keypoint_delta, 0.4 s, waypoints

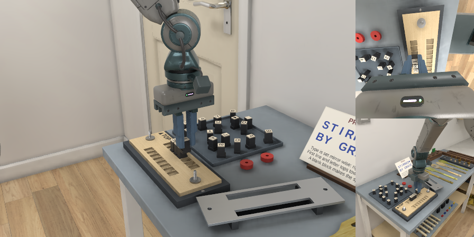R -2 370 751, -1 100 -1, -89 -1 -46, 14. Base. Camera 440, -2 39 92, 100 5 0

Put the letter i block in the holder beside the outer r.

R500519499487499495512500507
